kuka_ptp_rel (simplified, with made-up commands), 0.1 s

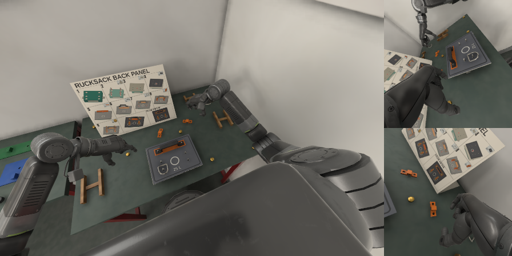R joints 24 32 -16 101 44 -78 -8, 492 -234 926, -2 0 -100, 86 50 -2, 33, tips 15 14 109, 15 80 110, 6 43 74, -10 40 66, -22 39 60. L joints 23 41 -26 119 71 -83 -30, 360 152 958, 0 0 -100, -27 96 0, 55, tips 15 1 125, 15 -94 126, 6 -44 74, -10 -40 66, -21 -39 59. Torso joints 383. Base. Head -23 55. Camera 58 -28 1465, 53 -22 -82, -39 -92 0

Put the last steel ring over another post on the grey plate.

R: PTP_REL {A1 1.49, A2 -0.29, A3 0.62, A4 -3.77, A5 -1.55, A6 1.16, A7 1.04}
R: GRIP(32.7)
L: GRIP(55.0)
